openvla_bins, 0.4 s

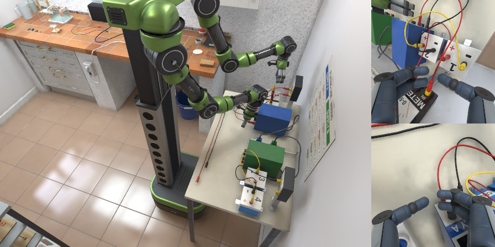R 369 -14 1461, 7 41 91, 51 -80 32, 14, tips 0 -16 129, 12 15 131, -12 15 130. L 569 -248 1477, -6 96 28, 14 -27 95, 14, tips 0 16 129, 12 -15 130, -12 -15 130. Base. Camera 1180, -4 -65 -76

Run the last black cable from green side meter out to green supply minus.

99 171 111 137 163 171 30 128 128 128 128 128 128 128 128 128 73 117 142 144 98 87 29 128 128 128 128 128 128 128 128 128 128 128 128
